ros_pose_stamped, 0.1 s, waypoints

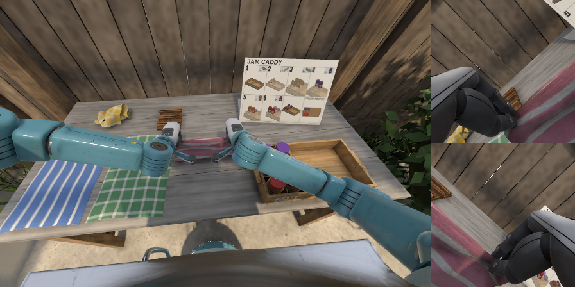R 509 -91 933, 38 0 -92, 92 0 38, 0, tips 15 33 124, 21 46 124, 4 45 125. L 507 105 934, 38 0 -93, -93 0 -38, 0, tips 15 -35 125, 21 -49 125, 5 -49 126. Base. Camera 128 -6 1395, 60 -5 -80, -8 -100 0
right_pose: {position: {x: 0.5090, y: -0.0914, z: 0.9331}, orientation: {x: 0.693, y: 0.695, z: 0.138, w: 0.136}}
right_gripper: {position: 0.0000}
right_thumb: {thumb_x: 0.0152, thumb_y: 0.0331, thumb_z: 0.1241}
right_index: {index_x: 0.0211, index_y: 0.0461, index_z: 0.1242}
right_middle: {middle_x: 0.0038, middle_y: 0.0449, middle_z: 0.1246}
left_pose: {position: {x: 0.5072, y: 0.1051, z: 0.9337}, orientation: {x: -0.695, y: 0.693, z: -0.138, w: 0.135}}
left_gripper: {position: 0.0000}
left_thumb: {thumb_x: 0.0154, thumb_y: -0.0353, thumb_z: 0.1249}
left_index: {index_x: 0.0212, index_y: -0.0487, index_z: 0.1251}
left_middle: {middle_x: 0.0046, middle_y: -0.0489, middle_z: 0.1257}
base: {forward: 0.0000, left: 0.0000, turn_left: 0.000}

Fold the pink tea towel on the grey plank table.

right_pose: {position: {x: 0.5933, y: -0.0907, z: 0.9755}, orientation: {x: 0.682, y: 0.684, z: 0.183, w: 0.183}}
right_gripper: {position: 0.0004}
right_thumb: {thumb_x: 0.0192, thumb_y: 0.0665, thumb_z: 0.1084}
right_index: {index_x: 0.0179, index_y: 0.0251, index_z: 0.1132}
right_middle: {middle_x: 0.0051, middle_y: 0.0359, middle_z: 0.1189}
left_pose: {position: {x: 0.5915, y: 0.1053, z: 0.9763}, orientation: {x: -0.684, y: 0.682, z: -0.181, w: 0.183}}
left_thumb: {thumb_x: 0.0192, thumb_y: -0.0699, thumb_z: 0.1078}
left_index: {index_x: 0.0182, index_y: -0.0260, index_z: 0.1129}
left_middle: {middle_x: 0.0052, middle_y: -0.0384, middle_z: 0.1193}
base: {forward: -0.0001, left: -0.0001, turn_left: 0.000}
